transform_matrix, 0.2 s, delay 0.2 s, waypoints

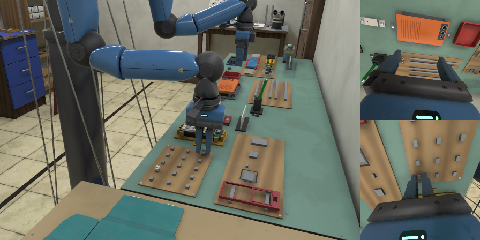R 420 -174 23, 0 0 -100, -99 -13 0, 15. L 407 383 137, 0 0 -100, 0 100 0, 94. Base. Camera 608 -871 440, -31 85 -42, 93 35 2
right matrix: 0.127 -0.992 -0.001 0.420 -0.992 -0.127 -0.004 -0.174 0.004 0.001 -1.000 0.023; gripper: 0.015
left matrix: -1.000 0.001 -0.001 0.407 0.001 1.000 0.000 0.383 0.001 0.000 -1.000 0.137; gripper: 0.094
base: 0.000 0.000 0.000

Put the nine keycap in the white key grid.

right matrix: 0.142 -0.990 -0.001 0.420 -0.990 -0.142 0.002 -0.174 -0.002 0.001 -1.000 0.031; gripper: 0.008
base: 0.000 0.000 0.001
